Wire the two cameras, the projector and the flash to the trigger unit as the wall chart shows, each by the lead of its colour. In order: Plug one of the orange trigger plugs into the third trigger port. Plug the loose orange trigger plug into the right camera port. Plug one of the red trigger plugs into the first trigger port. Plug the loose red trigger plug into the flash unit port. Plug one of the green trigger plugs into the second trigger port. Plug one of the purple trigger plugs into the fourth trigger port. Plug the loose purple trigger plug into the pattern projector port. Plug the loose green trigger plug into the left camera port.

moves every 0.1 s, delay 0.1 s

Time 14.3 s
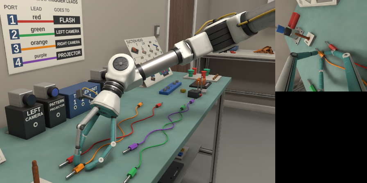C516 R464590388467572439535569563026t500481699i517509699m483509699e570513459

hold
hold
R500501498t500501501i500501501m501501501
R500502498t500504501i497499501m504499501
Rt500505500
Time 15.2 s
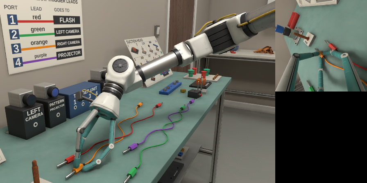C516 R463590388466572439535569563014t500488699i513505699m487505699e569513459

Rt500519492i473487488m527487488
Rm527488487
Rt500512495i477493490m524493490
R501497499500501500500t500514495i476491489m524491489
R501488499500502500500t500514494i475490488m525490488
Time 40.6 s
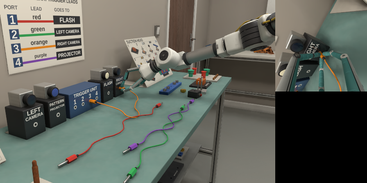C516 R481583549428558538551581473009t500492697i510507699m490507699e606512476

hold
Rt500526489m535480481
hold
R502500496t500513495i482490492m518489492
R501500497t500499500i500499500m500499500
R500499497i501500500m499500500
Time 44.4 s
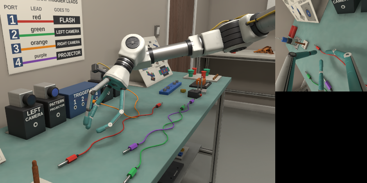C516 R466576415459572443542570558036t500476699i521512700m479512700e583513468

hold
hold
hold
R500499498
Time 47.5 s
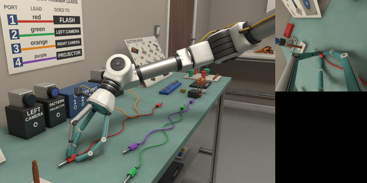C516 R456590400459572444542569558016t500486699i513505699m486505699e572521456

Rt500512495i483492493m517493493
Rt500519493i474487488m526488489
Rt500517493i473488487m527488488
R501502499t500511496i477493491m522493492
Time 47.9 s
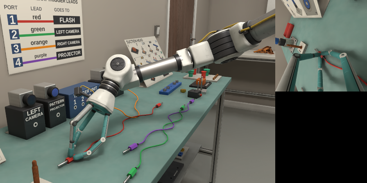C516 R456590399459572444542570558005t500494696i509500697m490501697e572521456

Rt500513495i476491489m523491490
R501501499t500513495i475490489m524490490
R501493499500501500500t500514494i474490487m526490488
R501484499500504500500t500515494i472489487m527489488
R502470502500509500500t500515494i471488485m528488486
R504461507500515500500
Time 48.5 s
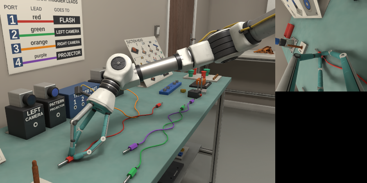C516 R456588400458572445544570557003t500496694i509501698m490502698e573519459

R505460516500519500500
R506466523500521500500
R507476531500522500500e521469525
R507484535500523500500
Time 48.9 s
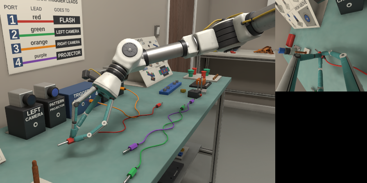C516 R457576406446572456555570546003t500497694i509502698m490502698e580508468

R508492538499523500500
R508496539499523500500
R508497540500523500500
R507497539500523499500
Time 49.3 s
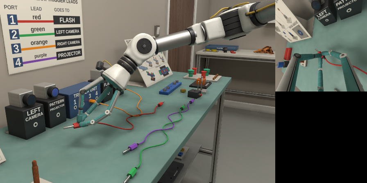C516 R458573419437571469564570532003t500497694i509502698m490502698e585502473

R507497539500523500500
R507498539500523499500
R507498539500523500500
R506498539501524500500
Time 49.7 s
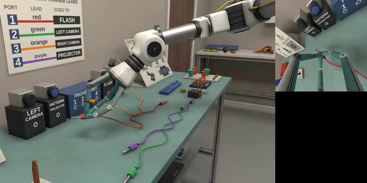C516 R461573436431572489571570511003t500497694i509502698m490502698e591497477

R505498539501524500500
R504498539501524500500
R501501540500524500500
R498504539500523500500
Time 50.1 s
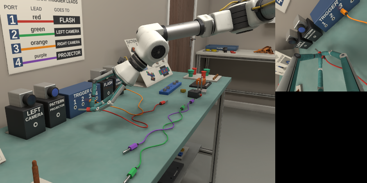C516 R462572451431571508571570491003t500497694i509502698m490502698e593499477

R492509536500523500500
R487513531501521500500e481510490
R482516525501518500500
R480517520501514500500
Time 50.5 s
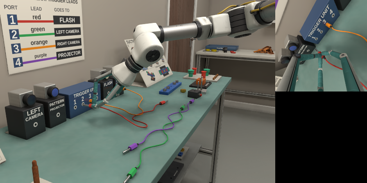C516 R459576465435571525566570473003t500497694i509502698m490502698e587502474

R482516514501509500500
R485512509501505500500
R491506504
R496502501
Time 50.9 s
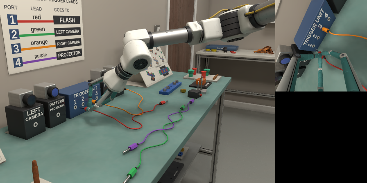C516 R454581470438572532563570467003t500497694i509502698m490502698e582505471

hold
hold
hold
R498499500
R496498501501501501500
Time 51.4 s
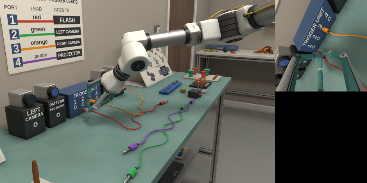C516 R453582471438571533563570467003t500497694i509502698m490502698e581505470

R495498502
R494498501
R494499502500500501500
R494499502
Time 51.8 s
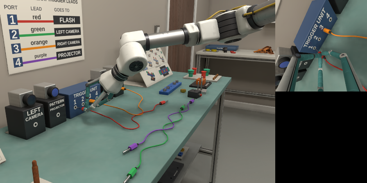C516 R451582472438571534562571467003t500497694i509502698m490502698e580505469

R494499502
R494499501
R494498502
R494498502
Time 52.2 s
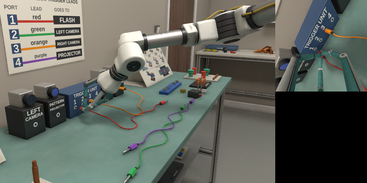C516 R449582473437570534562571467003t500497694i509502698m490502698e578505468

R494498502
R494498502
R495498502
R494498502t500511496i472487486m528487487
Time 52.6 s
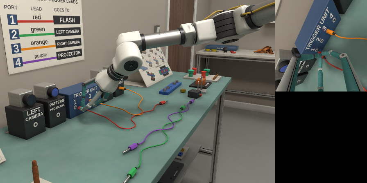C516 R447582474437570534562571467002t500498694i509502698m490503698e577505468

R493498503
hold
R496498501t500509496i473487486m526488487
Rt500508497i474488487m525488488
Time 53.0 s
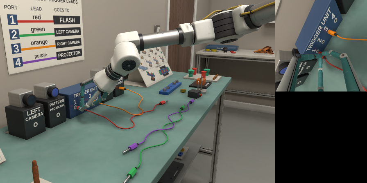C516 R446582475438571533562571467002t500498694i509503698m490503698e576505467

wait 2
R499498499t500506498i477489489m523490490
R500499499501501501500t500498501i487495495m513495495
R502501498503500504500t500489505i500503500m501503500
R503504498505500508500t500485505i506506501m495506501
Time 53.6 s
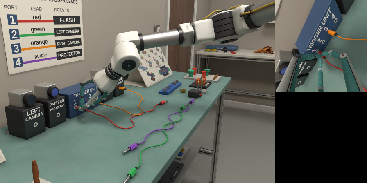C516 R446581475437570534562571467003t500497695i509502698m490503698e576506467

R504506497506499510500t500487504i506507502m495506502
R504507497505500510500t500495501i506506502m495506502
R503504497504500508500i502503501m498503501
R501501497i500500499m500500499
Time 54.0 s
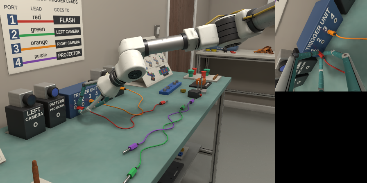C516 R446583475430561537554579471024t500482700i516510700m484510700e581511467

Ri499499499m501499499e501500500
Rm501499500
hold
hold
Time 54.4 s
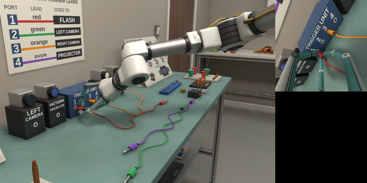C516 R446583475428558538551581472023t500483699i515509699m485509699e581511467

Rt500505500i497498500m504497500
R500499499500500499500
Rt500505500i497498500m505497500
Rt500499500i497498500m501500500
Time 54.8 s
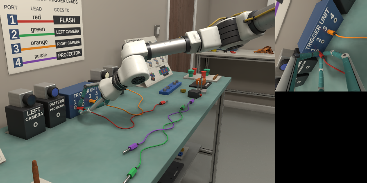C516 R446583475429559538552581472015t500486700i512507699m488507700e581511467

R498500500t500499500i497498501
R495500502i496498500
R493499502t500508497i494496497m509494496
R492499503t500519493i481489491m523486490
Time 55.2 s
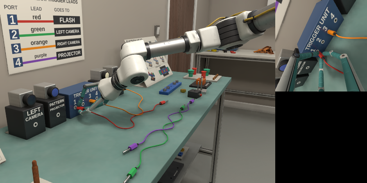C516 R445583475429559538552581472013t500486699i510506700m489507700e580511467

R492499503t500528488i469481482m535479481
R491499504t500528488i466479480m537476479
R489500505t500525490i466478480
R489500506i466477480m536474479
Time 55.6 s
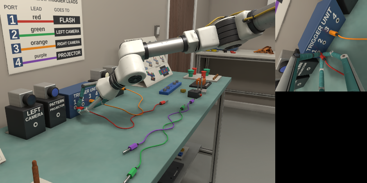C516 R444583476429559538552581472009t500491696i509508699m490508699e578510466

R490500505t500523491
R491501504t500525490i467478481m536477480
hold
hold
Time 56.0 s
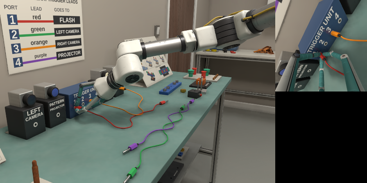C516 R442583477429559538552581472009t500491696i509508699m490508699e577510465

hold
R500501499
R503501497
hold
R503500498
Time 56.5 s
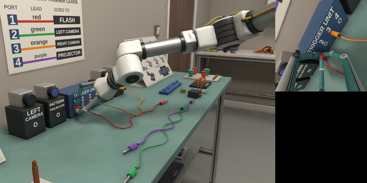C516 R442583477429559538552581473009t500491697i509507699m490507699e577510465

hold
R502500498
hold
Ri466481481
Rt500514495i482490492m519489492
R500500499t500500499i500500501m500500501
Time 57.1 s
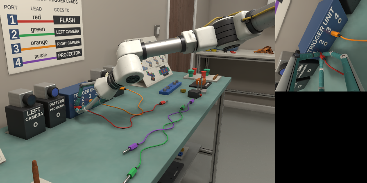C516 R442583477429559538552581473009t500490697i509507699m490507699e578510466

Rt500499500i501500500m499500500
Rt500499500i501501500m499501500
R504498497t500499500i501501499m499501499
R511494493t500498500i502501499m499501499
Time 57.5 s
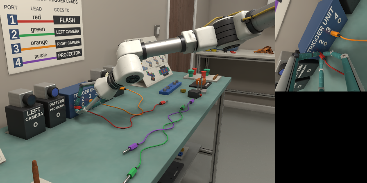C516 R442583477429559538552581472015t500487697i511508699m488508700e578510466

R522488486500504500500t500490501i509504500m492504500
R531480480500509500500t500488502m491504500e515498509
R534476478499516499500t500493502i507503501
R533476481499520498500t500498501m498501500
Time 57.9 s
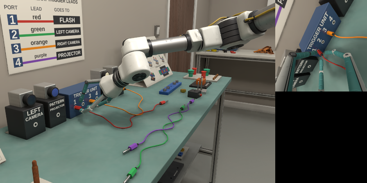C516 R450579473431559542550581469034t500477699i519511699m480512700e582511468

R530480488499523498500e491497497
R530485495499525498500e485487498
R530489502499526498500e480478499
R530492507499526498500e479473499
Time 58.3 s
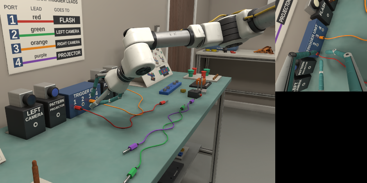C516 R463573471448561559540579454036t500476699i521512700m479513700e579507468

R529495511498525498500e479472498
R528497514498525498500e479471497
R528499516498525498500e480472496
R527500517498526498500e481473495
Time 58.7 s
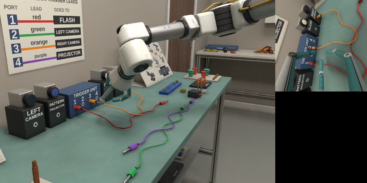C516 R473572476465563569528577443036t500476699i521512700m479513700e574500468

R527500518498526499500e484481494
R526500519498525499500e489491495
R526501519498525499500e493495496
R526501519497525499500e493495496
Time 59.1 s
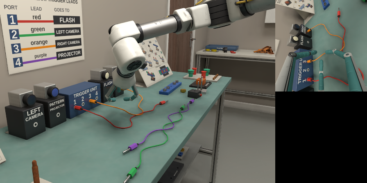C516 R485573484489566575509575435036t500476699i521512700m479513700e568493466

R526500520498525499500e494496496
R526500520498525500500e496500497
R526501520498525500500
R527502520498525500500e498500498
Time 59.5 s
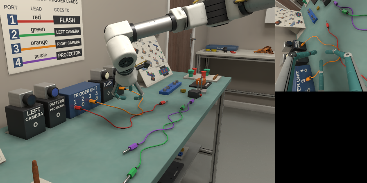C516 R495574491511568573489574433036t500476699i521512700m479513700e566492465

R527501521498524500500e496497498
R526500521498524501500
R526500521498524501500
R526501520498524501500
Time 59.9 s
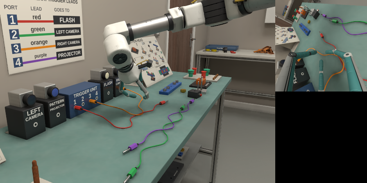C516 R504575497528569566472572436036t500476699i521512700m479513700e566491464

R525501520498522501500
R524501518499519501500
R522500516499515501500
R519500513499511501500
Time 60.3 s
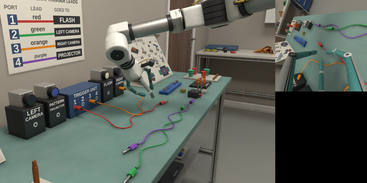C516 R514576504544571555455570444036t500476699i521512700m479513700e567493465

R514500509
R508500504500503500500
hold
hold
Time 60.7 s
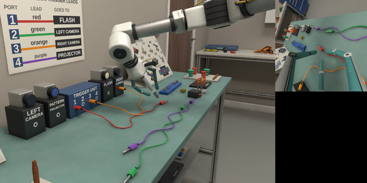C516 R518576507547572551452569447036t500476699i521512700m479513700e569493466

hold
R504503503i499499500m500499500
R509509509t500508498i490494497m510494497
R516517516500501500500t500502500i498499500m502499500
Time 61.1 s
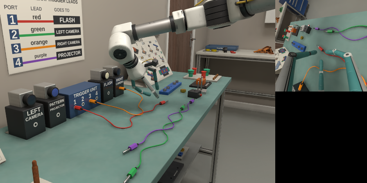C516 R519577508547572551452570447030t500478699i518510699m481511699e569494466

R520523520t500504499i494497498m506497498
R520525520t500514496i483490494m517490494
R518525517t500503499i496498499m504498499
R513520511501500500500t500494502i508504503m493504503
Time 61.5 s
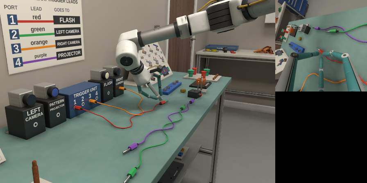C516 R525586515547572551451569447003t500490696i506503695m494503695e573498468

R508515507
R504508503
R502503501
hold
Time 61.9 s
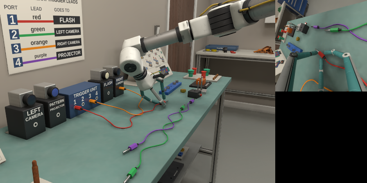C516 R527590517547572551451570448025t500480699i517508699m484509699e574500468

Ri500502500m498502501
R501500499
Ri501503501
Rt500504500i497500501m503499501
R500501499
Rt500504500i496499500m504499500
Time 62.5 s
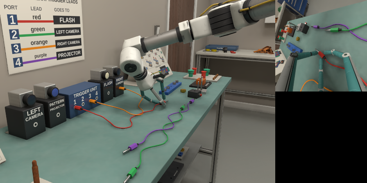C516 R527590517547572551451570448022t500482699i515507699m485508699e574500468

R500501498t500504500i496499500m504499500
Rt500504500i500502500m500501500
Rt500501499i496500499m504500499
Rt500507497i488496496m512495496
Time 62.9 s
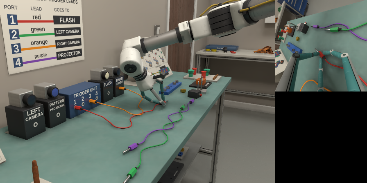C516 R527590517547571551451570448015t500487699i514505699m487505699e574500467

Rt500514494i478490491m522490491
Rt500517493i473487488m527487488
hold
R501499498t500511496i476493490m525492489
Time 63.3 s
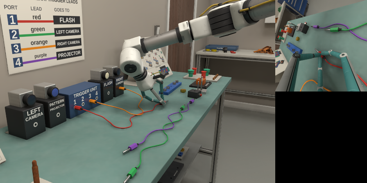C516 R527590517547571552451570448004t500494695i510501697m491501697e574500467

R501492498500498500500t500513495i475491488m525490488
R500483498500495500500i474490488m527490488
R499475498500489500500t500514495i473488487m528488487
R498471497500483500500t500514495i471487486m529488486
